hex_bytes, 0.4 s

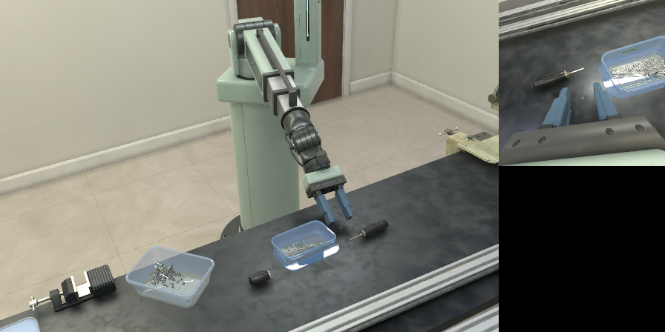R 164 760 992, 29 57 -77, -94 0 -35, 40. Camera 792, -4 52 86, 100 7 0

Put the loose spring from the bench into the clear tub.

7C17E88617E7801810923
